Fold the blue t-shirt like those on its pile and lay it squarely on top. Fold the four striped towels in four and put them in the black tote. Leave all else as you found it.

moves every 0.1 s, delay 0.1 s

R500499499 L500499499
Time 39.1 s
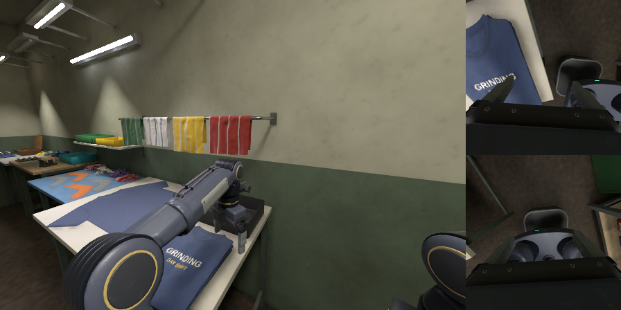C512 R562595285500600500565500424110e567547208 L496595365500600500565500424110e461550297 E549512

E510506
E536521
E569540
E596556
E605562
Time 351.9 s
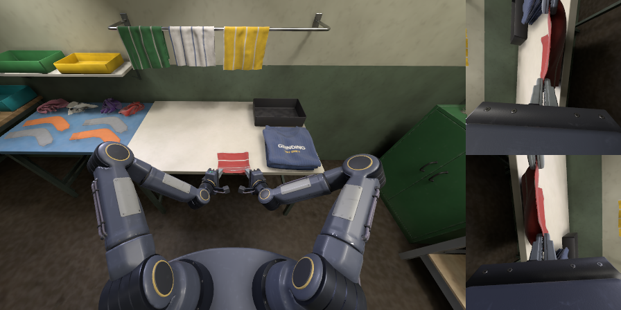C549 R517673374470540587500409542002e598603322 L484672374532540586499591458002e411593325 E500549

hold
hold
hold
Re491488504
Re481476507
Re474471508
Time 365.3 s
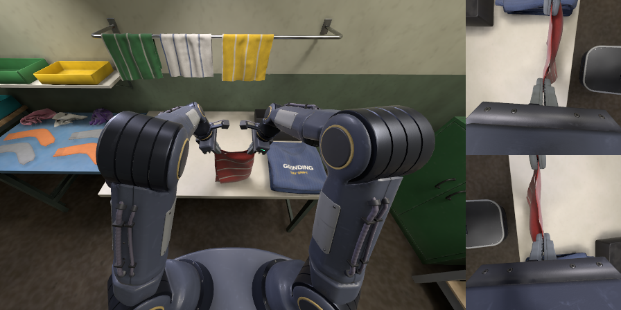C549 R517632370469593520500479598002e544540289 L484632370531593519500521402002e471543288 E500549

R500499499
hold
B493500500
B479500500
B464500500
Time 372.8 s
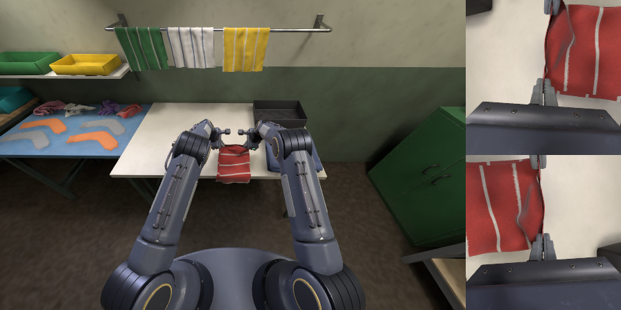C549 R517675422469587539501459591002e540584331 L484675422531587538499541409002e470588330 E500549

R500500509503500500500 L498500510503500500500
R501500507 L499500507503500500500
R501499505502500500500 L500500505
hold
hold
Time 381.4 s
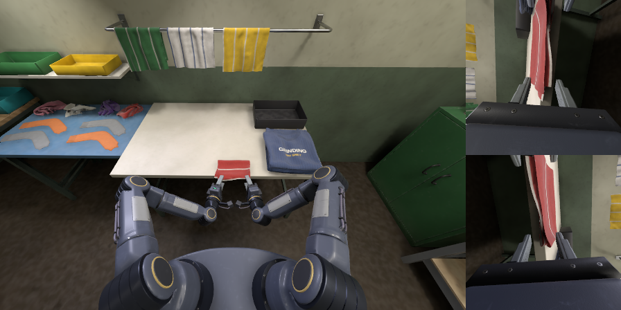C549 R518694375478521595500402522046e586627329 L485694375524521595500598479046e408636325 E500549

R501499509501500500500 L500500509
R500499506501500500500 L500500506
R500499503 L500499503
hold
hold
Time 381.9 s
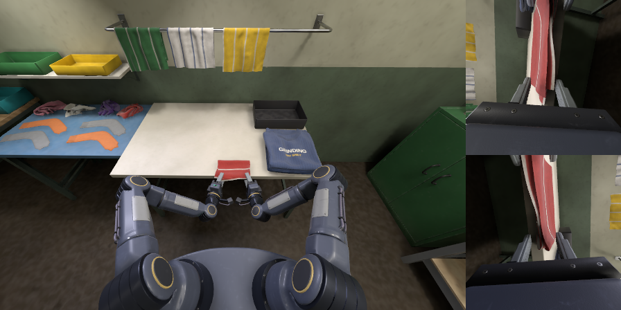C549 R518694378478520595501402521046e585626330 L485694379524520595500598479046e408636325 E500549

R500500499500500500496 L500499499501499500496
hold
R500499499500500500496 L501499499500500500496
L500499499500500500496
R500499499500500500496
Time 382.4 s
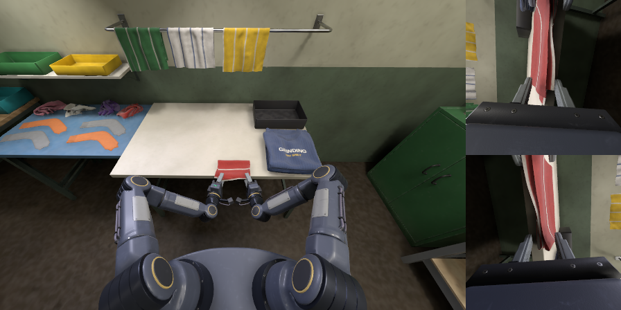C549 R518694378478520595501402521042e585626330 L485694379523520595500598480042e408636325 E500549

L500500499500500500496
R500499499500500500496 L500499500500500500496
hold
R500499500501500500496 L500499499500500500496
R500500500501500500496
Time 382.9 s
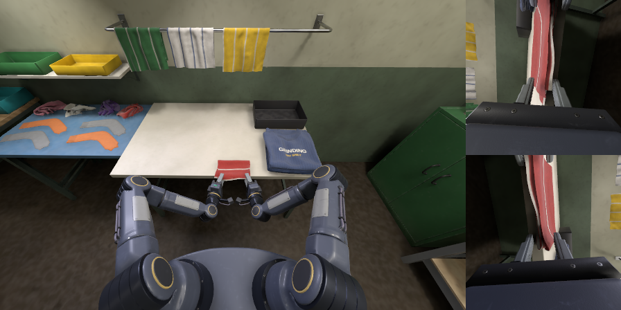C549 R518694379478520596501402520036e585626330 L485694379523520595500598479030e408636325 E500549

R500500499500500500496 L500499499500500500496
R500499499500500500496
R500499499500500500496 L500499499500500500496
R500499499500500500496
R500499499500500500496 L500500499500500500496
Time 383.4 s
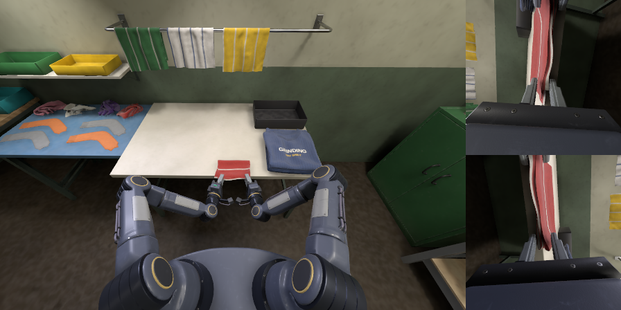C549 R518694378478520596501402520026e585627330 L485694379523520595500598479022e408636325 E500549

R500499499500500500496
R500499499500500500496 L500499499500500500496
R500499499500500500496
R500499499500500500496 L500499500501500500496
R500500499500500500496
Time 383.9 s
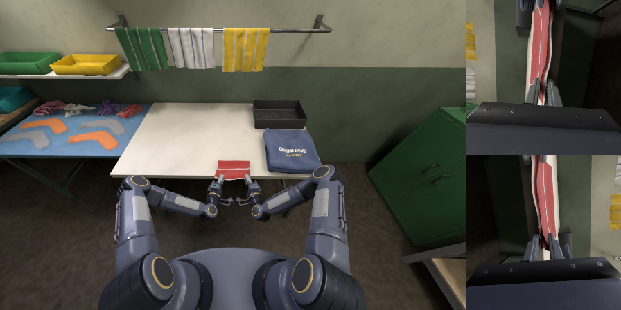C549 R518694378478520595501402521016e585626330 L485694379523520595500598480010e408636325 E500549

R500500499500500500496 L500499499500500500497
R500499499500500500496
R500499500500500500497 L500500499500500500497
R500499500500500500497
hold
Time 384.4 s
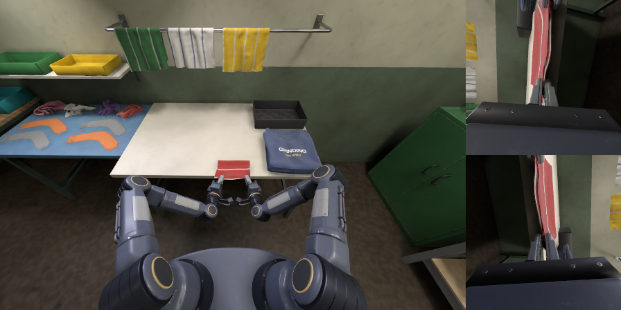C549 R518694379478520595501402521005e585626330 L485694379523519595500598480004e408636325 E500549

R500499499500500500497
hold
L500500499499500500505
hold
hold
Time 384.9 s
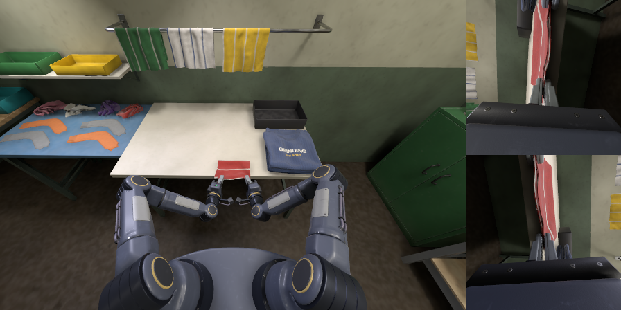C549 R518694379478520595501402521004e585626330 L485694379523520595500598480004e408636325 E500549

R500500499500500500505
hold
hold
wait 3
Le502497502
Le513484511
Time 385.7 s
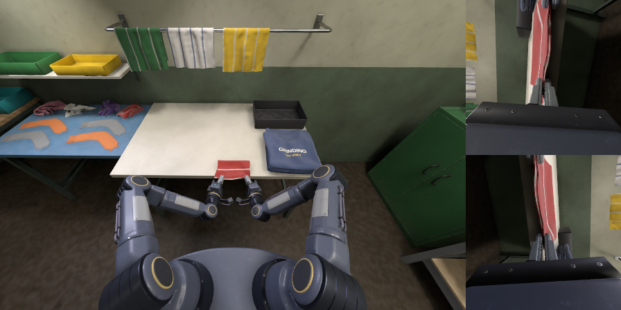C549 R518694379478520595501402521004e585626330 L485694379523520595500598479004e409636325 E500549

L500500499e526472519
Le532468520
Le535471517
Le537471515
Le541474513
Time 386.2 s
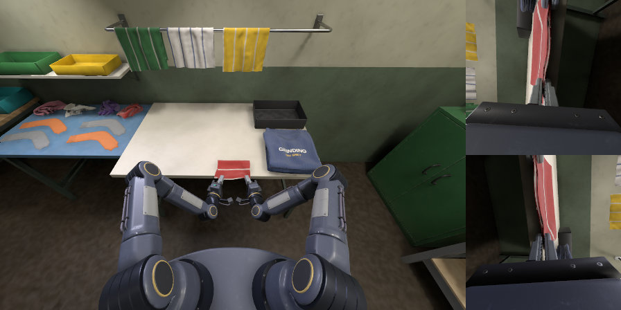C549 R518694379478520595501402521004e585626330 L485694379523520595500598480004e425620335 E500549

Le544475510
Le545477507
L500499499e543483503
R500495499497500500500 L500494500497500500500e530476500
R500487500494500500500 L500488501494500500500e514469497
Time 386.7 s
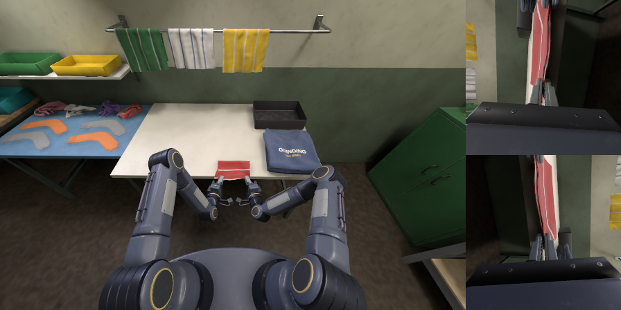C549 R518694378478520595501402521004e585625330 L485694379523520595500598479004e447608337 E500549

R499480502490500500500 L499480502490500501500e499459493
R499475503487500499500 L499476503487500501500
R499472504485500499500 L500472504485500500500
R500473505484500500500e503449491 L500473505484500500500
R500473507484500500500e502449488 L500473507484500500500
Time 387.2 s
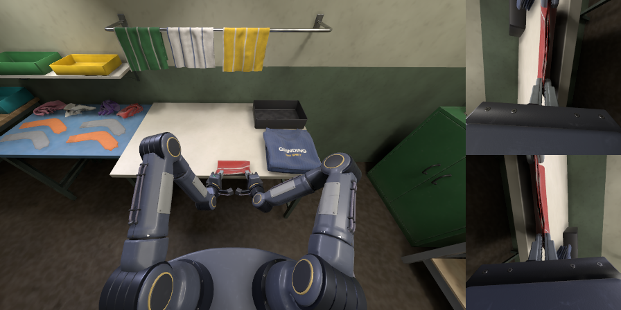C549 R518682380478541589500409542004e588601327 L485682381523541588500591458004e444582330 E500549

R500473507485500500500 L500473508485500500500
R500473507485500500500 L500473507485500500500
R500473506484500500500 L500472506484500500500
R500473503484500500500 L500472503484500500500
R500474500485500500500e468446477 L499473500486500500500
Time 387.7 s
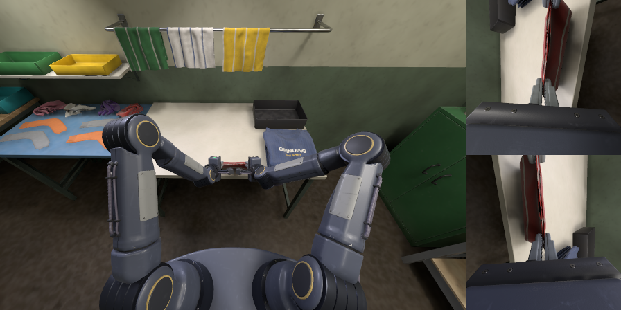C549 R518668384478565573500425566004e582573318 L485668385523564573500575434004e443559315 E500549

R499479499490500500500e468457481 L500479499490500500500
R499486499494501500500e477474488 L500487499494500500500
R500493499496501500500e485486493 L500493499496500501500
R501494499497500500500e485488493 L500494499497500501500
R501494498497500500500e483488493 L500494499498500500500
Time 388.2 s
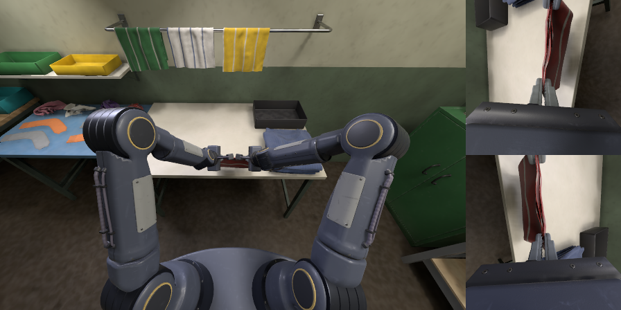C549 R518660385478575563501436576004e570558311 L485660385523575563499565424004e449552308 E500549

R500493498497500500500e483488493 L499494498497500500500
R498499496496500499500e471487494 L500493498497500500500
R499505494495499499500e451485492 L500493499497500500500
R500498497496500500500e438483486 L499493499497500500500
R500484503499501501500e432484479 L500491499497500500500
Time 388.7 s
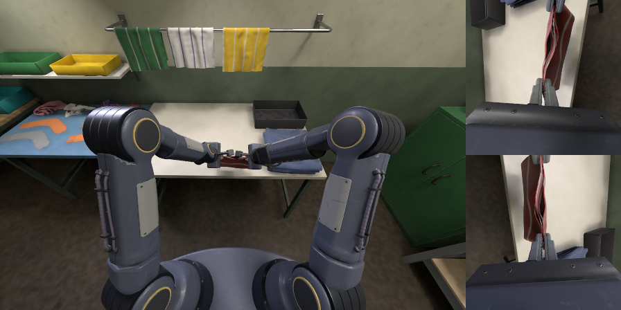C549 R518659383478579557499441581004e550550306 L485657385523578559499560420004e453549304 E500549

R500479503498501500500e433491477 L500488498495500500500
R501480499495500499500 L500485498493500500500
R503483497492500499500 L500482499493500500500
R502482498491501500500 L501481498492500500500
R501481498491501500500 L500481497492500500500
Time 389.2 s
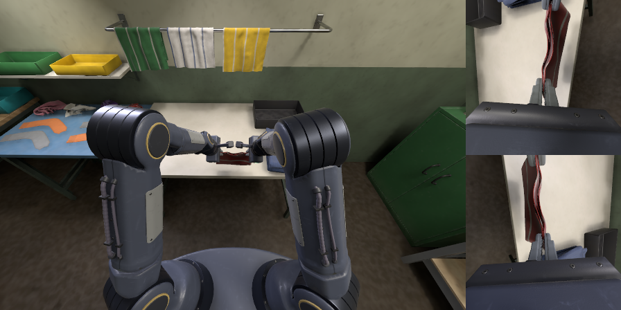C549 R518649384478584550500449586004e524548296 L485649384523584550499551414004e461546298 E500549

R501483498493500500500 L500483497493500500500e513498493
R501487498495500500500 L500487498494500500500e510500496
R501493498497500499500 L501492499
R500497499
hold
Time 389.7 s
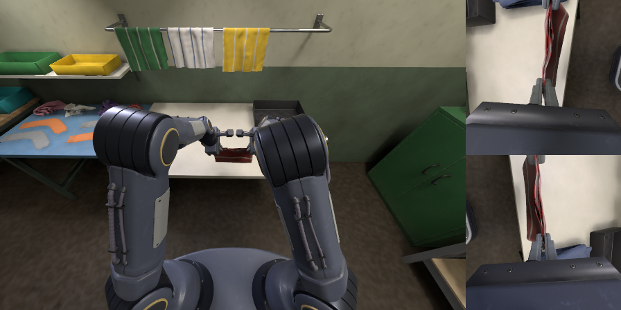C549 R518642383479588541501458591004e520548294 L485642384523588541499542409004e464545296 E500549

R500499499
hold
R500499499500500501500
hold
hold
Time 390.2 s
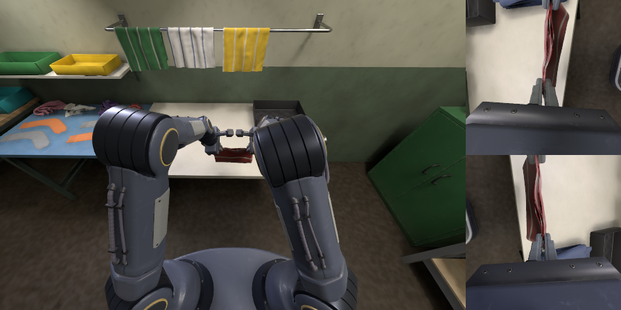C549 R518642384478588542501458591004e521548294 L485642384523588541499543409004e464545296 E500549

hold
hold
hold
hold
hold
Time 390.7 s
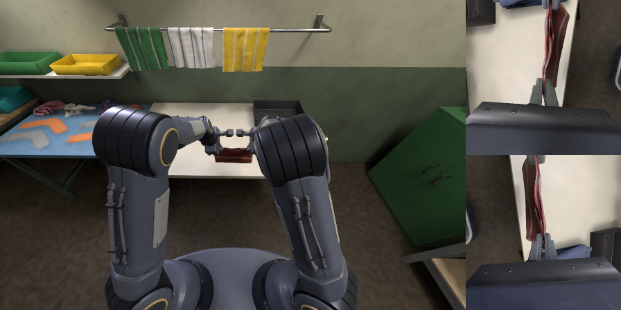C549 R518642384478588542501458591004e521548294 L485642384523588541499543410004e464545296 E500549

hold
hold
hold
hold
hold
hold
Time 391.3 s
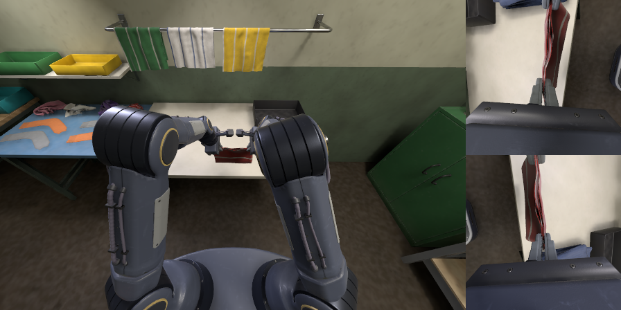C549 R518642384478588542501458591004e521548294 L485642384523588541499543410004e464545296 E500549

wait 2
R500497499 L500497499
R500491499e498493501 L500491499e501492501
R500484498e498485502 L500484499e501485502
R500482498e499482502 L500481498e501482502
R500485499e500486502 L500485498e500486502
Re500493502 L500492499e500493502
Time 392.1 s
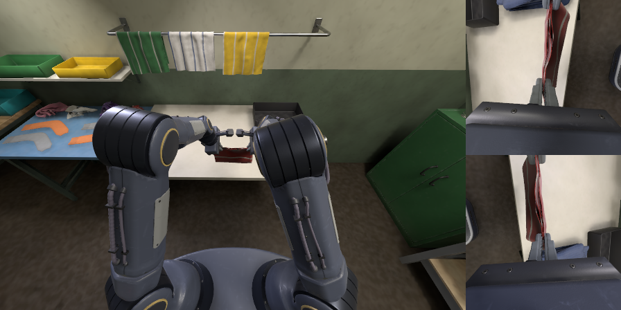C549 R518642383478588542501458591004e520547294 L485642384523588541499543410004e464544296 E500549

R500498499 Le501499502
hold
hold
hold
B501500500
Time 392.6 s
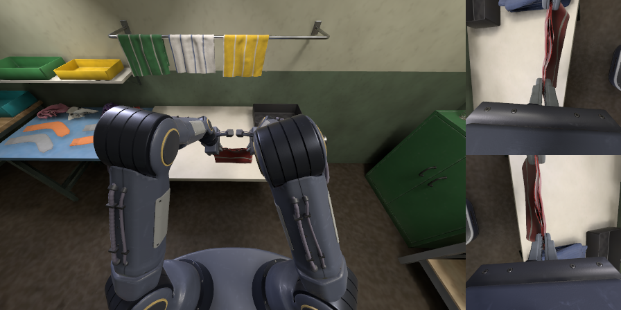C549 R518643384478588542501458591004e520548294 L485643384523588541499543410004e464545296 E500549

B505499499
B512498497
B520497495
B528496493
B535494491
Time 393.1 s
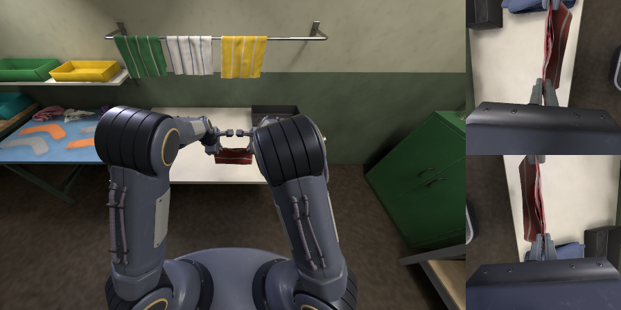C549 R518642384478588542501457591004e520548295 L485643384523588541499543410004e465545297 E500549

B541493489
B548492488
B553491487
B557491486
B562490484
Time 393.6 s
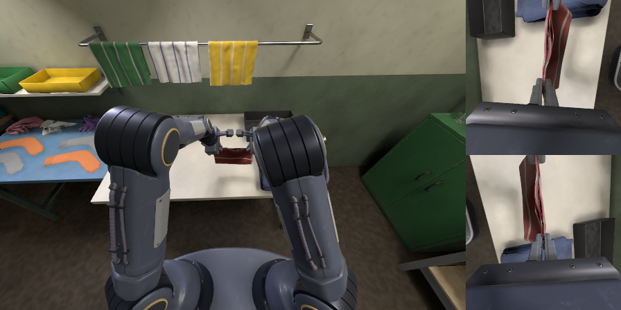C549 R518643384478588542501458591004e520548294 L485643384523588541499543410004e465545296 E500549

B564489483
B565489483
B568489483
B566489483
B566489483
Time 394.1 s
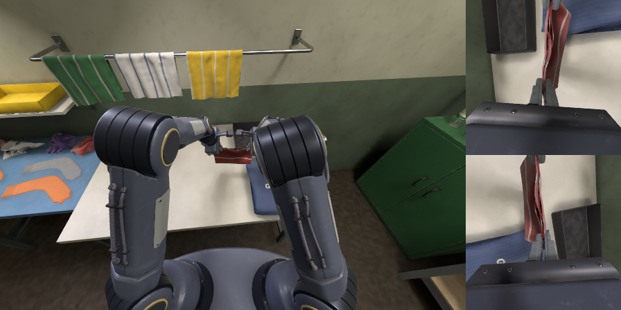C549 R518643383478588541501458591004e521548293 L485643384523588541499542409004e465545295 E500549

B565489484
B561489485
B558490485
B553491486
B547492488
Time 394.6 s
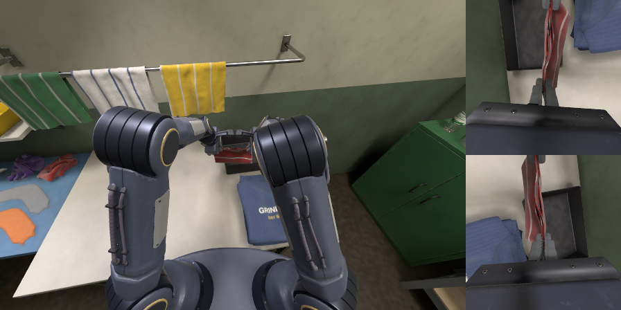C549 R518643383478588541501458591004e520548293 L485643383523588541499542409004e464545295 E500549

B541493490
B534495491
B526496493
B519497495
B511498498
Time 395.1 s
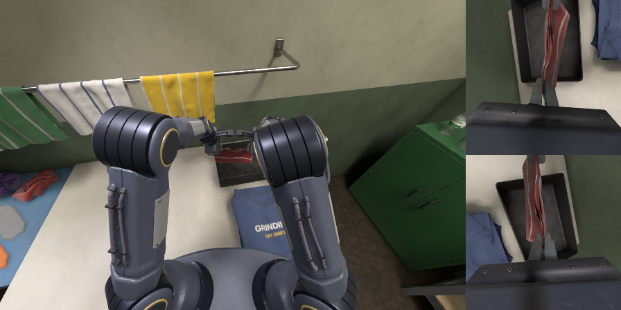C549 R518643383478588541501458591004e520548293 L485643383523588541499542409004e464545295 E500549

hold
hold
hold
hold
hold
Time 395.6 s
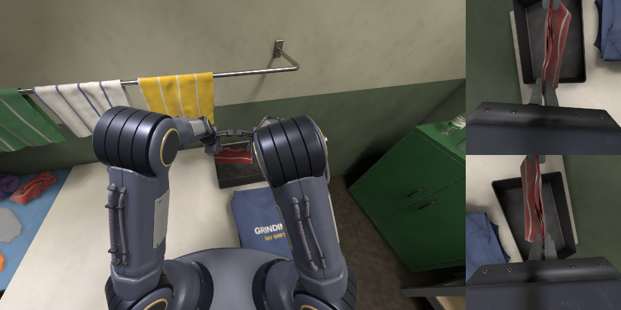C549 R518642383478588542501458591004e520548294 L485643384523588541499543410004e465545296 E500549

hold
hold
hold
hold
hold
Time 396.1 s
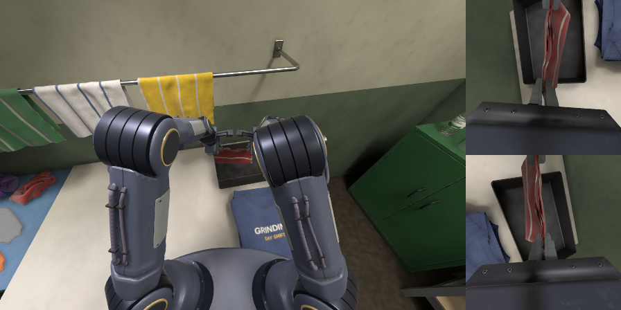C549 R518642383478588541501458591004e520548294 L485643384523588541499543409004e464545296 E500549

hold
hold
hold
hold
hold
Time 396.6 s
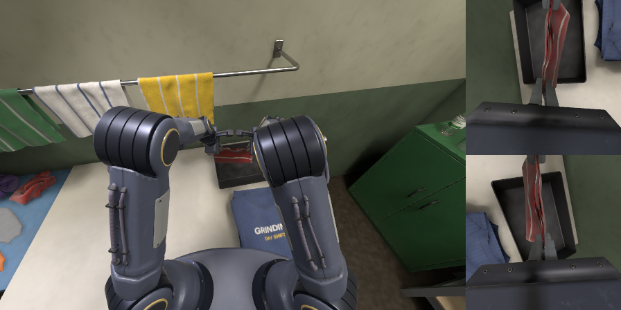C549 R518642383478588541501458591004e520548294 L485643384523588541499543409004e464545296 E500549

hold
hold
hold
hold
hold
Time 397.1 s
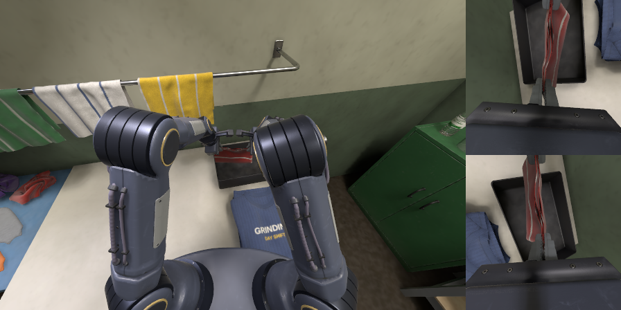C549 R518642383478588541501458591004e520548294 L485643384523588541499543409004e464545296 E500549

hold
hold
hold
hold
hold
hold
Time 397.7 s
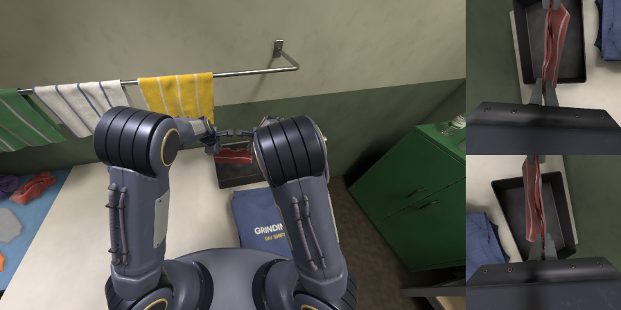C549 R518642383478588541501458591004e520548294 L485643384523588541499543409004e464545296 E500549

hold
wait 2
R501499500 L501499499
R506500502501499500500 L506500501501499500500
R512500506501497500500 L512500503501497500500
R518501510501496500500 L519500505502496500500
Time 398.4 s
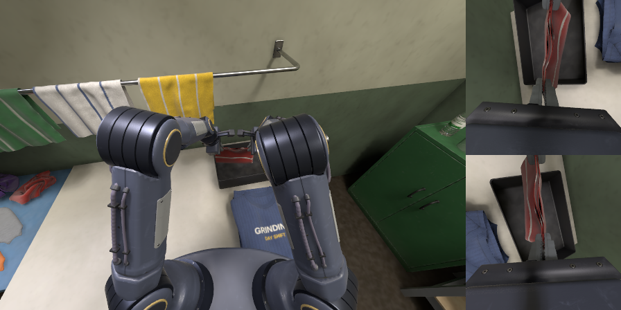C549 R521643385477588542499457590004e523548296 L487643385522588542501543410004e467546296 E500549

R522501513502495501500 L523501506502495501500
R523502514503495501500 L523502507502495501500
R522503515503495500500 L522503508503495500500
R520505516503494500500e515510519 L521504510503494500500
R517506518503493500500 L519506511503493500500
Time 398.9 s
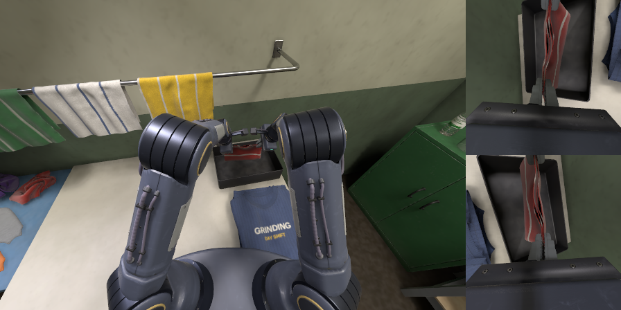C549 R532645393472586543490453588004e533551304 L499645389517586548510547412004e480551296 E500549

R514507520503493500500 L516507512503493500500
R511508522504494500500 L512508514504494500500
R506509523504496501500 L507509517503496501500
R502510524503499501500 L503510519503499501500
R500511525 L500511522
